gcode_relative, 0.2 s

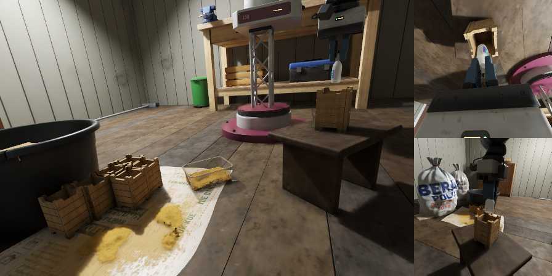R 680 320 397, 0 0 -100, -24 -97 0, 11. Camera 1355 244 377, -86 -43 -29, -42 90 -9

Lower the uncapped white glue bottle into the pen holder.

G91 G1 X0.9 Y0.2 Z-21.8 A0.0 B0.0 C0.0 S9.1
